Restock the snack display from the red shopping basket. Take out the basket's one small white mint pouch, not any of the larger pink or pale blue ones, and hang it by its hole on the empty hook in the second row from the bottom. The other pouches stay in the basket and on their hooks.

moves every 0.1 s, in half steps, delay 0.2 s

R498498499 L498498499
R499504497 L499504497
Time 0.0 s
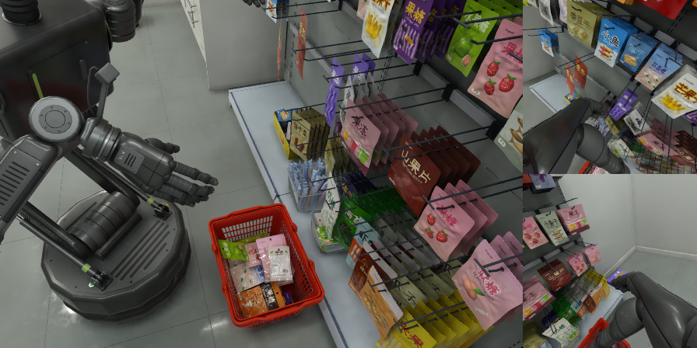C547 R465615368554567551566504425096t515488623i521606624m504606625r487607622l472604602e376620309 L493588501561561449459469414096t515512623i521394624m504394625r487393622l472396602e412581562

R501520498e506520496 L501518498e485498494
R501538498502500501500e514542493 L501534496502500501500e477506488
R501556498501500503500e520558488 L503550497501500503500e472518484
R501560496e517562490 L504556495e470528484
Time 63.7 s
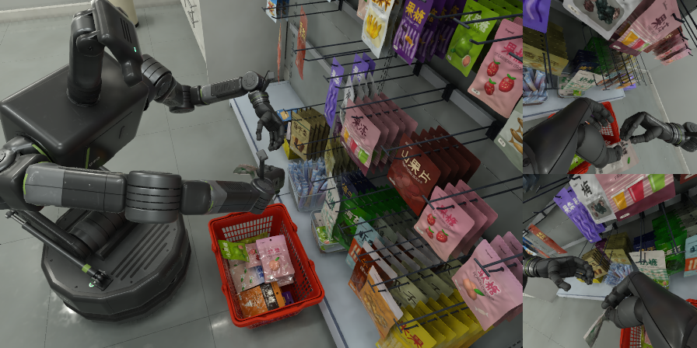C547 R498697446458544579590526534000t508540624i521548625m503555628r488547622l473549610e446627359 L503687468473526407415448510043t515483624i521424626m504424625r487424622l472422609e422691532

R498498493501510503500e496512480
R498500489502520507500
R496504480502532511500e486520447
R496504475502540513500e485514446
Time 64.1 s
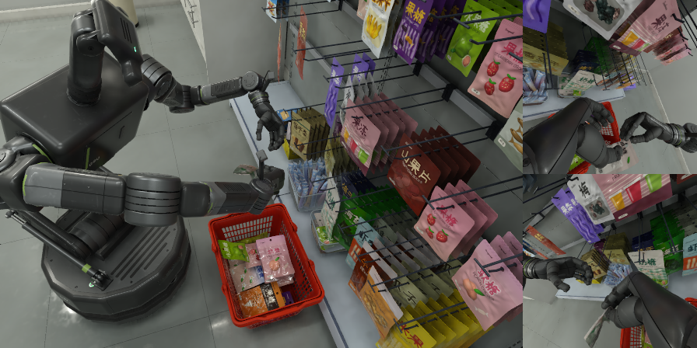C547 R498697446460543581591527530000t507540624i521548625m503555628r488547622l473549610e445627358 L503687469473526407415448510043t515483624i521424626m504424625r487424622l472422609e422691532

R495504471497546516500e485500452
R494500473492546518500
R494500475487544521500
R493500477483542524500e498458506
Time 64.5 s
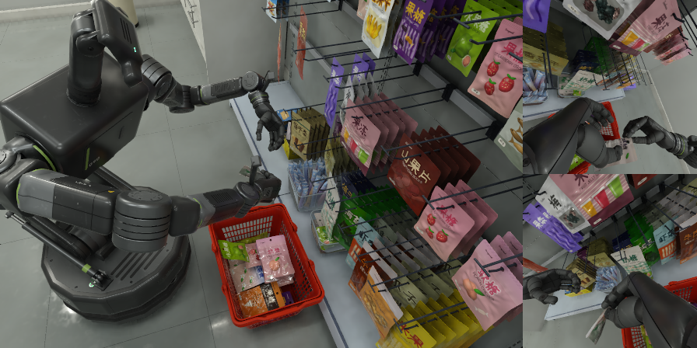C547 R498698440482541589592538501000t510539625i521550625m503553628r488547622l473549610e442628346 L503687468473526407415448510043t515483624i521424626m504424625r487424622l472422609e422691532

R493500477483538526500
R491498478480536527500e501446528
R493496478478536526500e502444537 L496500494495498496500
R494494481478536528500e501454534 L491504489489494494500
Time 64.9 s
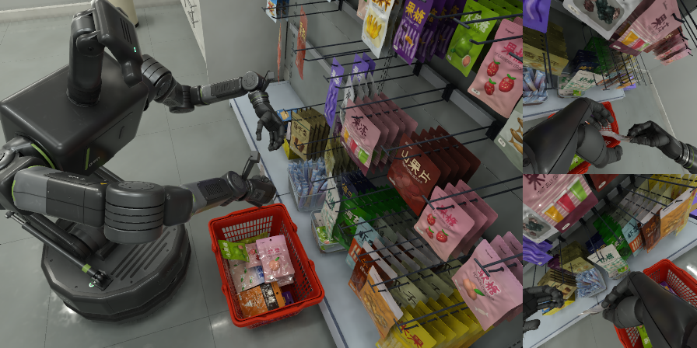C547 R498699436497548587583550475000t512537625i521550625m503551627r488547622l473549610e441621346 L503688468473526407415448510043t515483624i521424626m504424625r487424622l472422609e422691532

R493494483479534531500e503474528 L487512481483492494500
R494490485477532530500e504496518 L485516476479488493500
R491492489477530530500e508516513 L484520473477488492500
R492490491476530532500e511526517 L482522471476486490500
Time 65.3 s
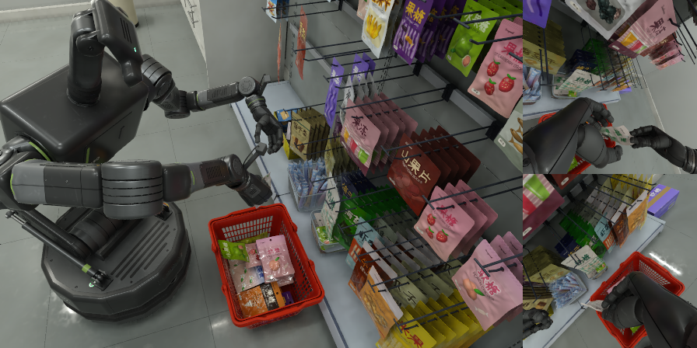C547 R498698432507563577559559446000t513536626i521550625m503550626r488547622l473549610e441612353 L501689465479517404413453511043t515483624i521424626m504424625r487424622l472422609e415696526

R492488491476530532500e514532522 L483520471476486490500
R491488495474530531500e515536530 L482520471476486490500
R491488497473530529500e517538542 L482520471476486490500
R490486499471528528500e516538552 L484518471476486490500e454518442
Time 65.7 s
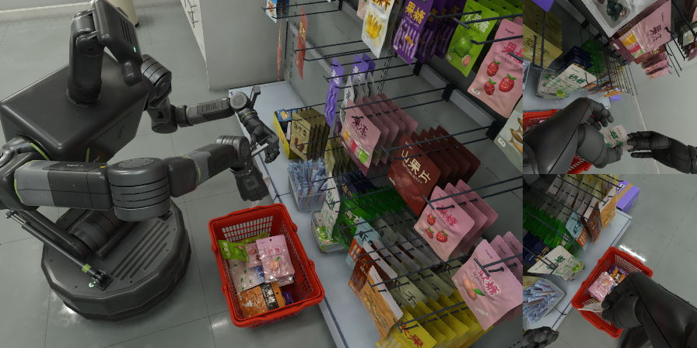C547 R496697430507577564533559426000t512536626i521550625m503551627r488547622l473549610e444618356 L498694459489502401409460510043t515483624i521424626m504424625r487424622l472422609e404704514

R489486501475524523500e514536547 L487516477479490493500e464508462
R491488501482518517500e510530539 L491510484485492495500e475502479
R494494500490510509500e505518523 L492506491e487500489
hold
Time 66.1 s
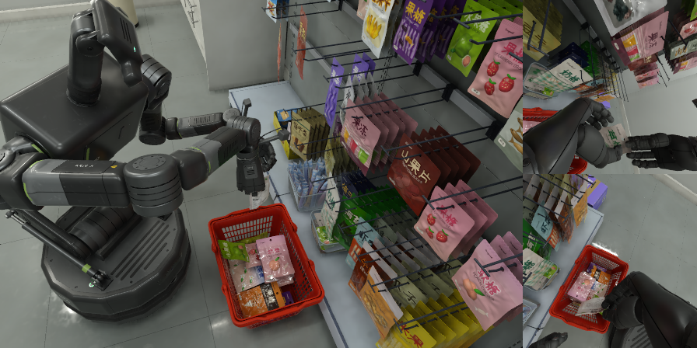C547 R494695429503587549511549413000t512536625i521549625m503550626r488547622l473549610e446624365 L496696455496488401406467508043t515483624i521424626m504424625r487424622l472422609e397706505

hold
hold
hold
hold
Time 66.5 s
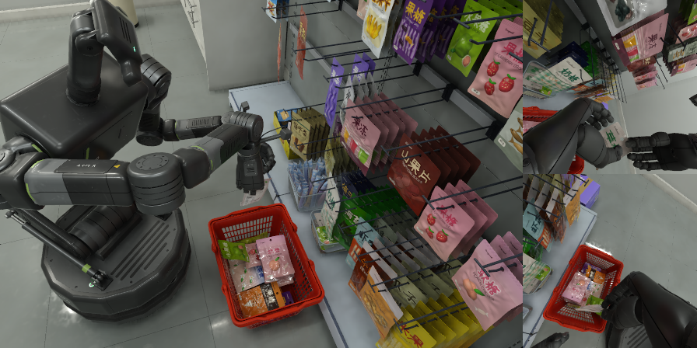C547 R494695429502588548508548413000t513536626i521549625m504549626r488547622l473549610e446625366 L496697454497487401406467507043t515483624i521424626m504424625r487424622l472422609e396706504

hold
hold
hold
hold
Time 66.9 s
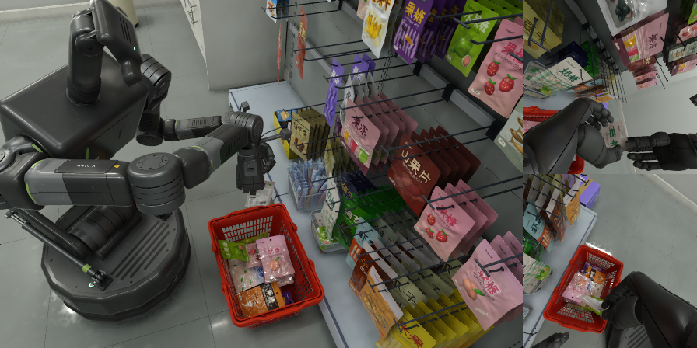C547 R494695429502588548508548413000t512536626i521549625m504549626r488547622l473549610e446625366 L496697454497487401406467507043t515483624i521424626m504424625r487424622l472422609e396706505

hold
hold
hold
hold
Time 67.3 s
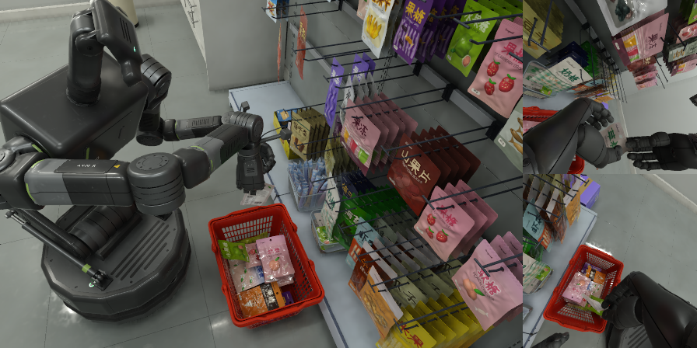C547 R494695429502588548508548413000t511536626i521549625m503550626r488547622l473549610e446625366 L496697454497487401406467507043t515483624i521424626m504424625r487424622l472422609e396706505

hold
hold
hold
hold
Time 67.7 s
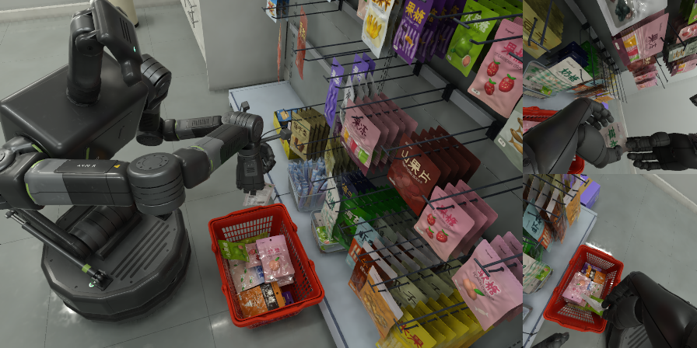C547 R494695429502588548508548413000t511536625i521549625m503550627r488547622l473549610e446625366 L496697454497487401406467507043t515483624i521424626m504424625r487424622l472422609e396706505

hold
hold
hold
hold
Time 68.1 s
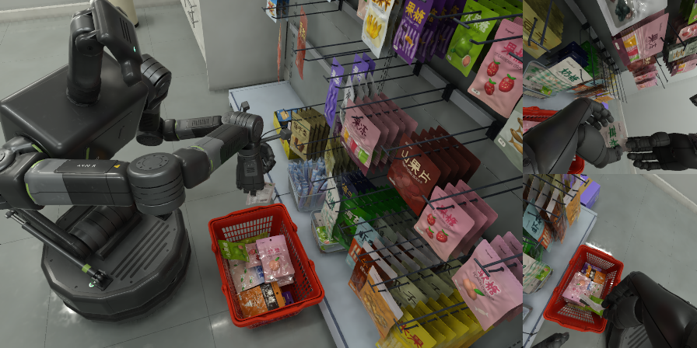C547 R494695429502588548508548413000t511538625i521551626m503551627r488547622l473549610e446625366 L496697454497487401406467507043t515483624i521424626m504424625r487424622l472422609e396706505

hold
hold
hold
hold
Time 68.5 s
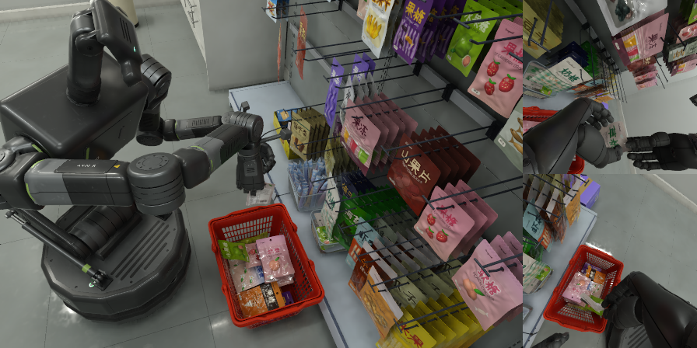C547 R494695429502588548508548413000t511538625i521551626m503552627r488547622l473549610e446625366 L496697454497487401406467507043t515483624i521424626m504424625r487424622l472422609e396706505

hold
hold
hold
hold
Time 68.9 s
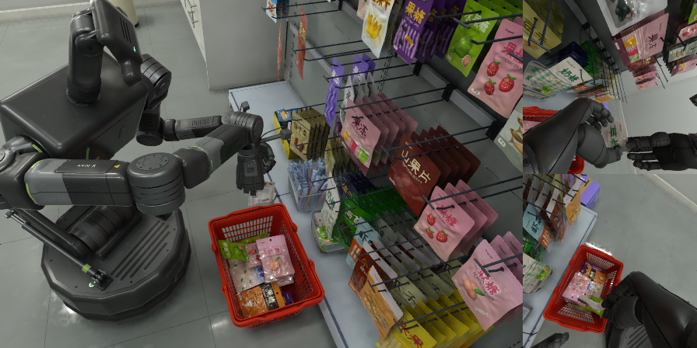C547 R494695429502588548508548413000t510539625i521551626m503552627r488547622l473549610e446625366 L496697454497487401406467507043t515483624i521424626m504424625r487424622l472422609e396706505

hold
hold
hold
hold
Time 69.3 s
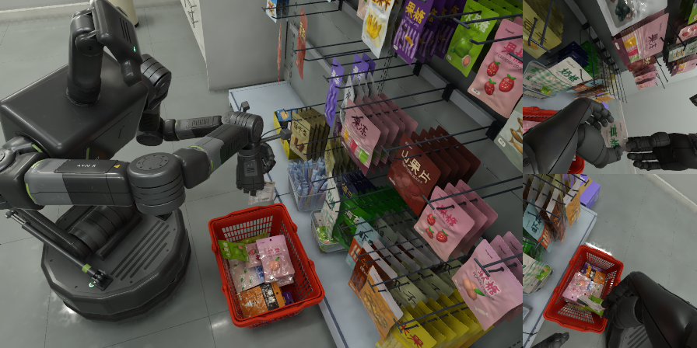C547 R494695429502588548508548413000t510539625i521551626m503553628r488547622l473549610e446625366 L496697454497487401406467507043t515483624i521424626m504424625r487424622l472422609e396706505

R500498500500492500500 L500500500497500497500e504500501
R502498501500484500500e501516496 L501502498493502496500e507500504
R502498501501472498500e503528492 L503506499492504493500
R502498501501464498500e501536490 L504510499490504492500e513506498
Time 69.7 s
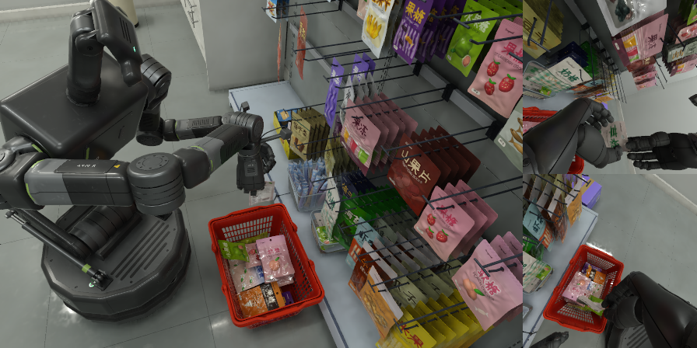C547 R494695429500588548511548413000t510539624i521551626m503553628r488547622l473549610e446625366 L496697454497486401406468508043t515483624i521424626m504424625r487424622l472422609e396706505

R502496501498460499500e501540492 L504510499489504490500e515506494
R504496501500458500500e500542494 L504512499487504489500e515506494
R504496501500458500500 L505510498487504489500e517508493
R504498501501458498500 L505512498486502491500e517508493
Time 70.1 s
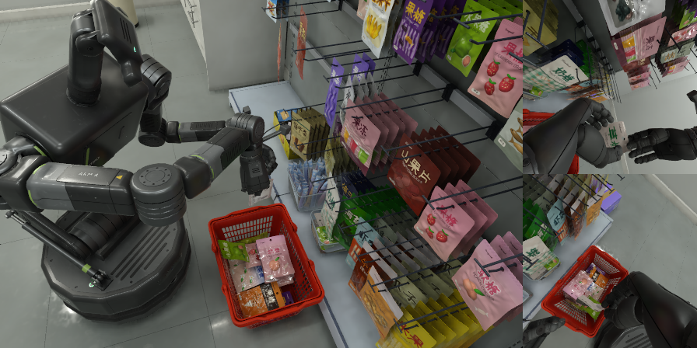C547 R495695429487588546535548419000t510539624i521550626m503553628r488547622l473549610e447633363 L497700454492478403404475513043t515483624i521424626m504424625r487424622l472422609e399707504

R503498503501458498500 L504510499488502492500e517506493
R502498505501458498500 L504510499488504492500e520506492
R501496503500458500500 L505510498489504490500e524506491
R501498504500458500500 L505512498489504490500e523508493
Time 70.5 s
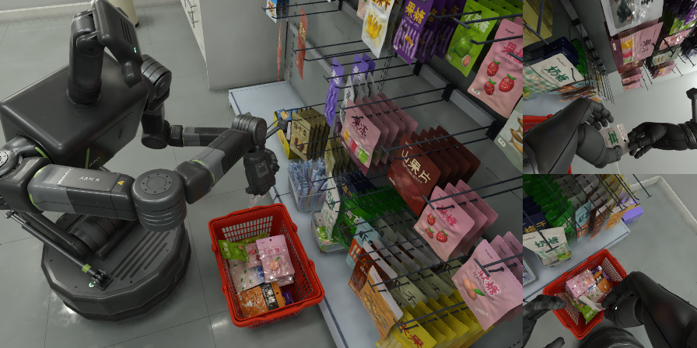C547 R495695430475588541557548433000t510539624i521551626m503553628r488547622l473549610e446634363 L498702454489470405403482517043t515483624i521424626m504424625r487424622l472422609e402708502

R501496503500462500500 L505510498489504490500e523508493
R501498504501466498500 L503510497488504492500e523506493
R501496503501472498500 L505508498486504491500e526506492
R499496502500476500500 L504510499489502490500e526506492
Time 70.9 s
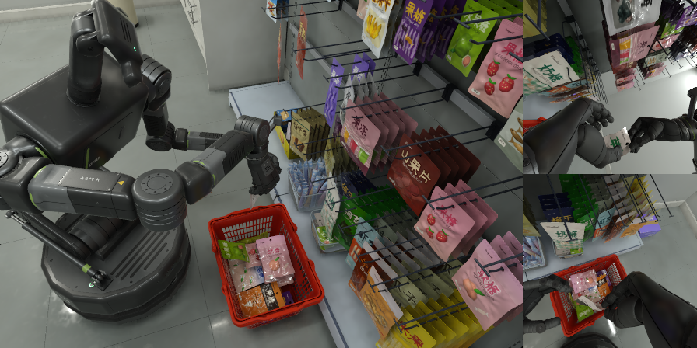C547 R496695430465588533571548448000t510539624i521551626m503553628r488547622l473549610e447634363 L499704454484464408403490521043t515483624i521424626m504424625r487424622l472422609e405709501

R499498502500482500500 L504508499491502490500e524506491
R499496502500488500500 L503504499494502494500
hold
L498500499498500499500
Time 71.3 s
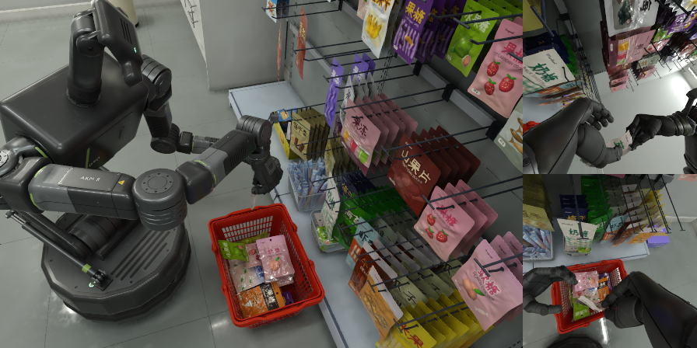C547 R496695430461588528578547460000t510539624i521551626m503553628r488547622l473549610e447634364 L500706454480458411403497523043t515483624i521424626m504424625r487424622l472422609e409710500

L498498499
hold
hold
L494494500504496499500t500495500i500506500m500505500r500505500l500504500
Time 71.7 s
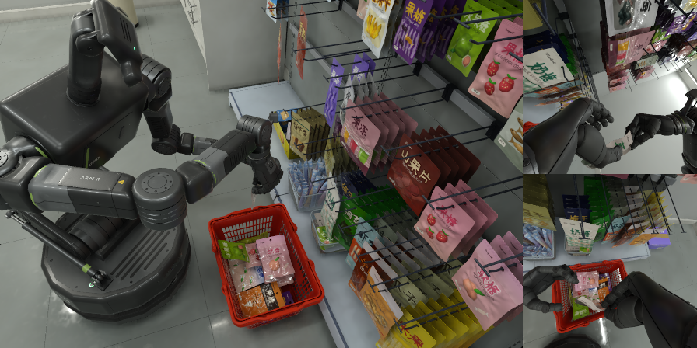C547 R496695431460588527579548461000t509540624i521550626m503553628r488547622l473549610e447634364 L500706454480457412403498523043t515483624i521424626m504424625r487424622l472422609e410711499

L488488498507490498500
L480482497511482498500t500495500i500506500m500505500r500505500l500504500
L477478494513476498500t500496500m500504500r500503500l500504500e441488505
L479478487511480498500i500503500m500501500e449486514
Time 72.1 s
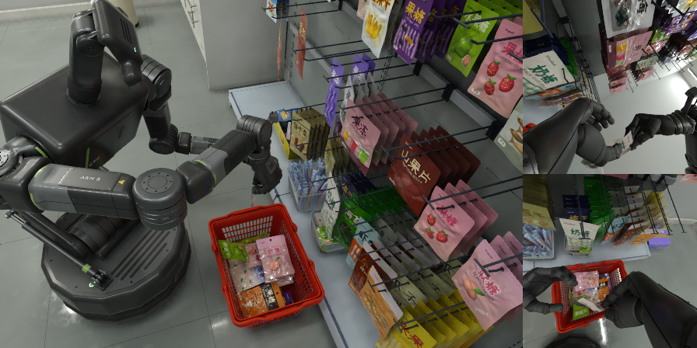C547 R496695431460588527579548461000t509539624i521550626m503553628r488547622l473549610e447634364 L499705453485461409401498517034t515478624i521430626m504429625r487429622l472426609e406710499

L485480476507488498500t501493499i500505499m500502500e467490510
R498498499 L491482465504494499500t501500500i500501500e485494507
L494482462t500500501i500499500e496494511
L495484466t500502500e501496511
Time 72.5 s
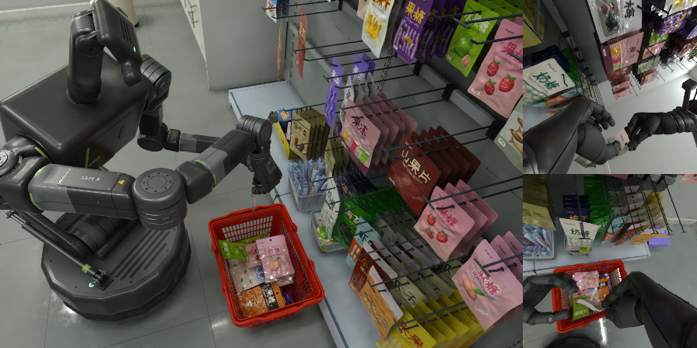C547 R496695431460588527579548461000t510540624i522551626m503553628r488547622l473549610e447634364 L496702450494466406400498507026t515474624i521434625m504431625r487431622l472429609e398708500

L496488475e503500503
L498492487
hold
hold
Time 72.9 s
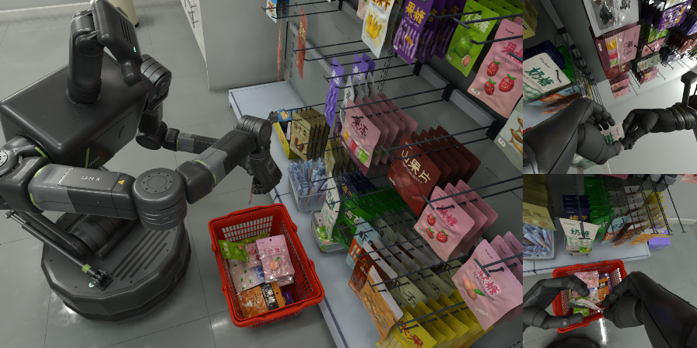C547 R496695431460588527579548461000t512538625i521551626m503551627r488547622l473549610e447634364 L496700444495467406400498506028t515475624i521432626m504432625r487431622l472429609e398708502

L498498499
hold
Lt500496500i500506500m500505500r500505500l500505500
hold
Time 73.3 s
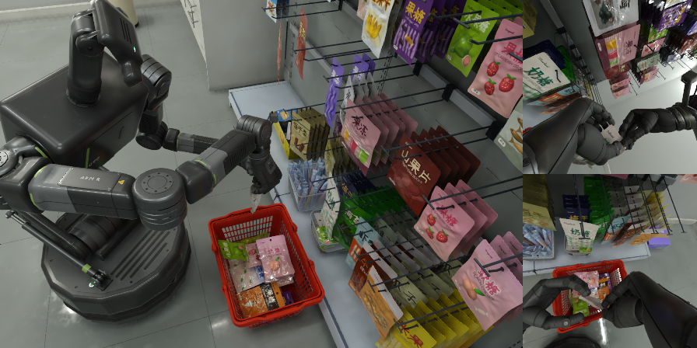C547 R496695431461588527579548461000t515537626i521551626m504548625r488547622l473549610e447634364 L496700444495467406400498506028t515475624i521432626m504432625r487431622l472429609e398708502

Li500506500m500505500r500505500l500505500
Lt499497501i500506500m500505500r500505500l500506500
Lt499497501i500506500m500505500r500505500l500506500
Lt500497500i500506500m500505500r500506500l501506500
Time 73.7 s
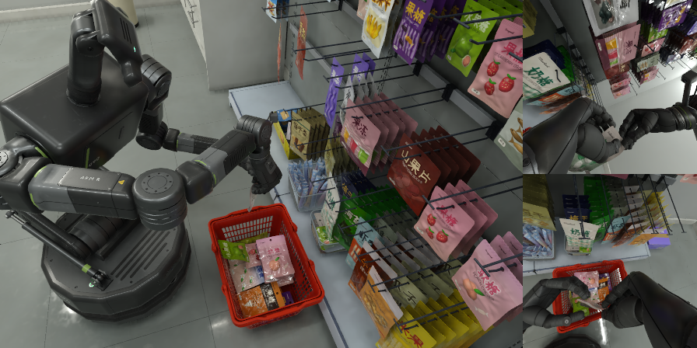C547 R496695431461588527579548461000t513536626i521550625m504549626r488547622l473549610e447634364 L496700444495467406400498506019t516471624i521438626m504437625r487436622l472434609e398708502

Lt500494500i500506500m500505500r500506500l501506500
Lt500494500i500506500m500505500r500506500l500506500
Lt500495500i500507499m500505500r500506500l500506500
Lt500494500i500507499m500505500r500506500l500506500
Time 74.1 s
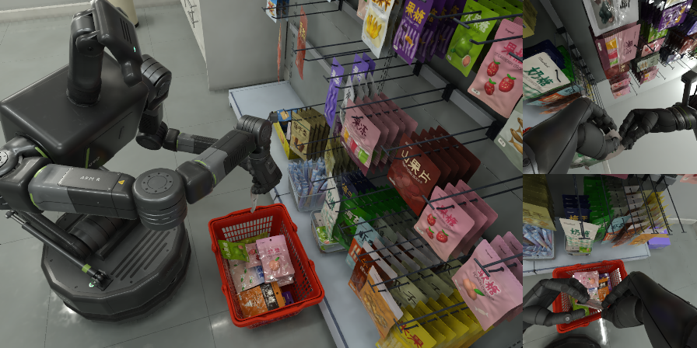C547 R496695431461588527579548461000t514536626i521551626m504548625r488547622l473549610e447634364 L496700444495467406400498506006t515466625i521446626m504444625r487444622l472443610e398708502

Lt500494500i500506499m500506500r500506500l500506500
Lt500493500m500506500r500506500l500505500
Lt500491499m500505500
Lt501491498m500502499
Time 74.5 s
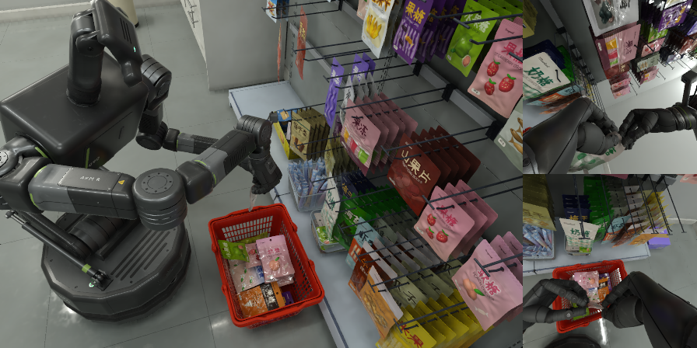C547 R496695431461588527579548461000t515538625i521552626m503549626r488547622l473549610e447634364 L496700444495467406400498506000t515464626i521449626m504450626r487451622l472450610e398708502

Lt501485496i499507498m501503498
Lt502480493i499510496m501504497
hold
hold
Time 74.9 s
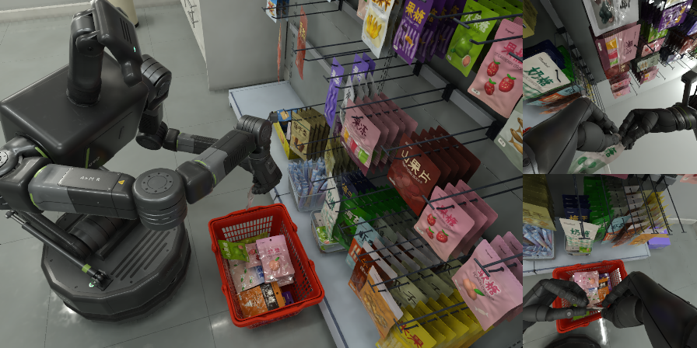C547 R496695431461588527579548461000t515537625i521552626m504549626r488547622l473549610e447634364 L496700444495467406400498506000t515463626i522449626m504450626r487453622l472451610e398708502

hold
hold
hold
hold
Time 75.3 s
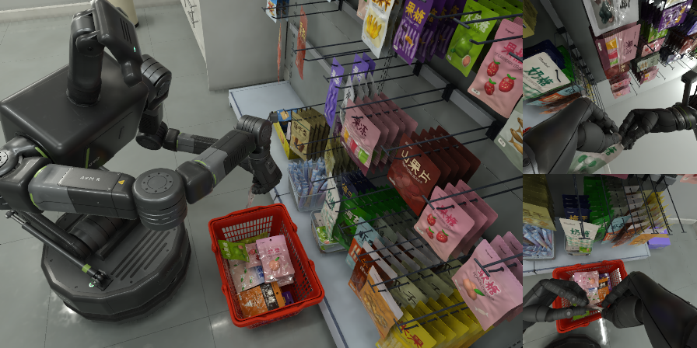C547 R496695431461588527579548461000t514537626i521551626m504549626r488547622l473549610e447634364 L496700444495467406400498506000t516463626i523449626m504450626r487453622l472451610e398708502

hold
hold
hold
hold
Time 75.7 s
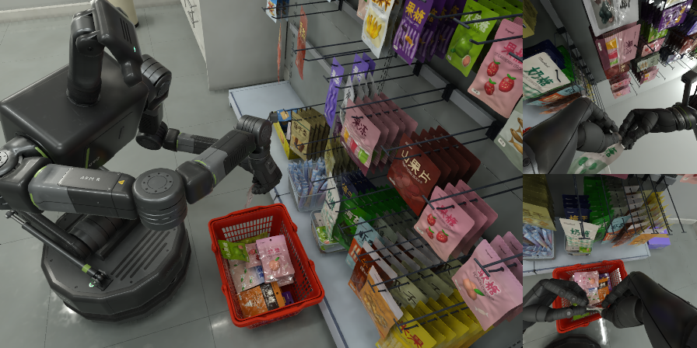C547 R496695431461588527579548461000t514537626i521551626m504549625r488547622l473549610e447634364 L496700444495467406400498506000t515462626i523449626m504450626r487453622l472451610e398708502

hold
hold
hold
Lt502482494
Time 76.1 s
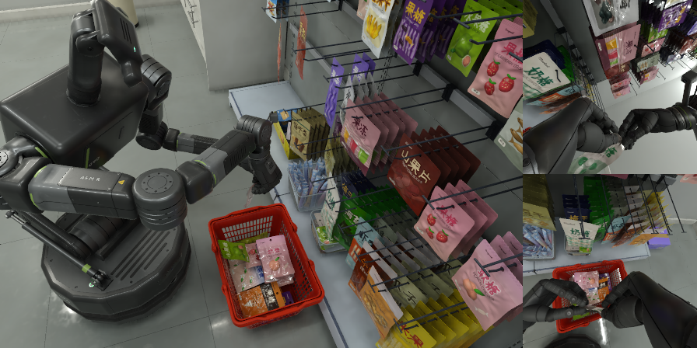C547 R496695431461588527579548461000t514537626i521551626m504549626r488547622l473549610e447634364 L496700444495467406400498506000t514462626i522449626m504451625r487453622l472451610e398708502

hold
hold
hold
hold
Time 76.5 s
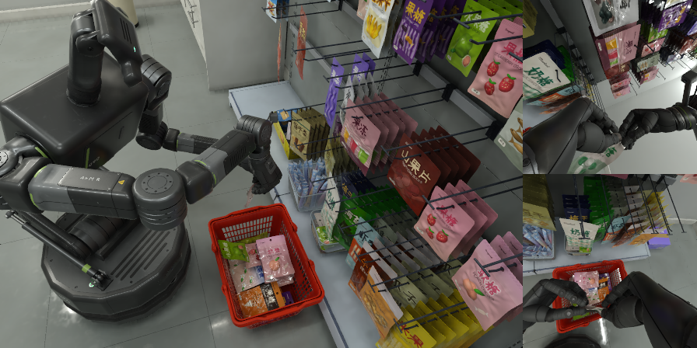C547 R496695431461588527579548461000t515537626i521551626m504549626r488547622l473549610e447634364 L496700444495467406400498506000t515463626i522449626m504451625r487453622l472451610e398708502

hold
hold
hold
hold
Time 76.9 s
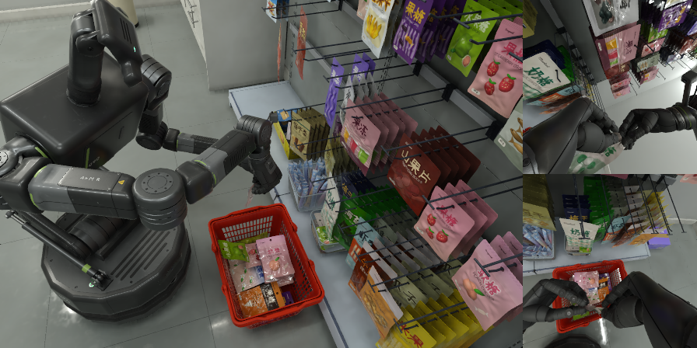C547 R496695431461588527579548461000t515537625i521552626m504549626r488547622l473549610e447634364 L496700444495467406400498506000t515462626i523449626m504450626r487453622l472451610e398708502

hold
hold
hold
hold
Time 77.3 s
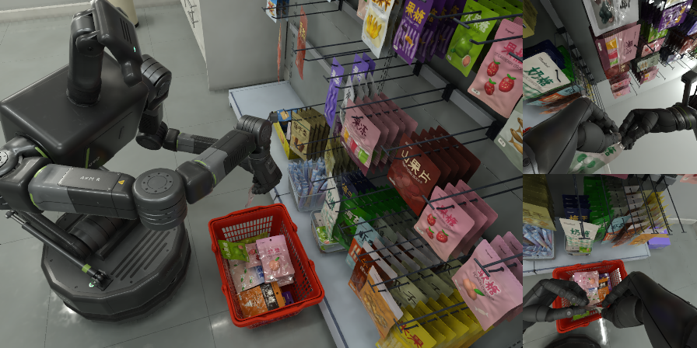C547 R496695431461588527579548461000t515537625i521552626m504549626r488547622l473549610e447634364 L496700444495467406400498506000t515462625i523449626m504450626r487453622l472451610e398708502

hold
hold
hold
hold
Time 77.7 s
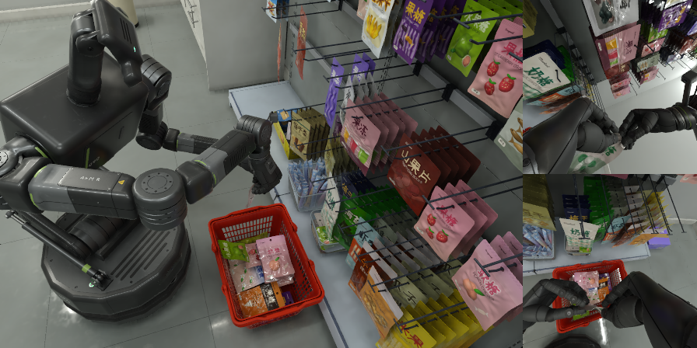C547 R496695431461588527579548461000t515537625i521552626m504549626r488547622l473549610e447634364 L496700444495467406400498506000t514462626i522450626m504449626r487453622l472451610e398708502

hold
hold
hold
hold
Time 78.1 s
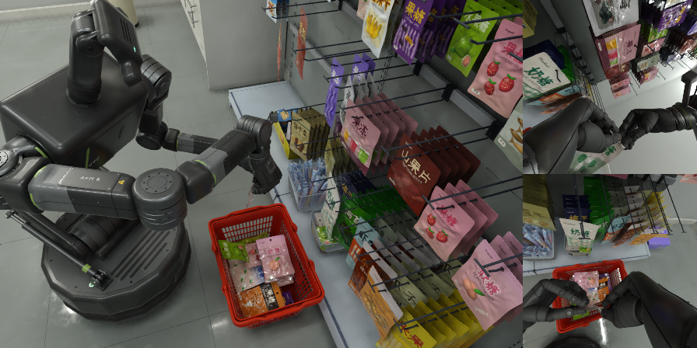C547 R496695431461588527579548461000t515537626i521552626m504549626r488547622l473549610e447634364 L496700444495467406400498506000t514462626i522450626m504449626r487453622l472451610e398708502

hold
hold
hold
Rt499514496i499491497r500501500 Li498508497
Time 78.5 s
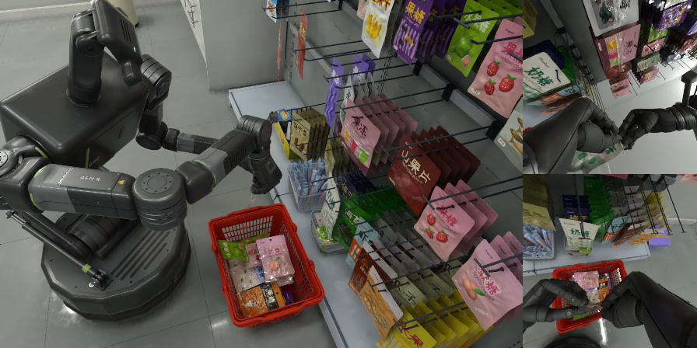C547 R496695431461588527579547461000t517536626i521552626m504548625r488547622l473549610e447634364 L496700444495467406400498506000t513463626i522451625m504449626r487453622l472451610e398708502

Rt499505497i500500499m500506500r499509501l499506501 Lt503483495
Rt499490499i500517502m500517501r499522501l497519501 Lt503484495i498507497
Rt499481499i500523500m500526500r499525501l499527500 Lm500505498
R498498499t499480500i500523500r500523500l501522499 Lt504484495
